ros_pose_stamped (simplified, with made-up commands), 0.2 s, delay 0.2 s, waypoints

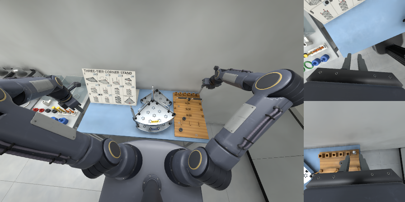R 619 -373 172, 43 0 -90, 0 -100 0, 28. L 309 475 231, 0 0 -100, -50 -86 0, 20. Base. Camera 43 6 784, 55 4 -84, 8 -100 0
right_pose: {position: {x: 0.6192, y: -0.3734, z: 0.1716}, orientation: {x: -0.976, y: -0.001, z: -0.218, w: 0.000}}
right_gripper: {position: 0.0282}
left_pose: {position: {x: 0.3092, y: 0.4754, z: 0.2314}, orientation: {x: -0.965, y: 0.261, z: 0.000, w: 0.001}}
left_gripper: {position: 0.0196}
base: {forward: 0.0000, left: 0.0000, turn_left: 0.000}

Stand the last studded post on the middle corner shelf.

right_pose: {position: {x: 0.6392, y: -0.3730, z: 0.1299}, orientation: {x: -0.976, y: -0.003, z: -0.216, w: 0.000}}
left_pose: {position: {x: 0.3092, y: 0.4757, z: 0.2313}, orientation: {x: -0.964, y: 0.266, z: 0.003, w: -0.001}}
base: {forward: 0.0004, left: 0.0008, turn_left: 0.000}
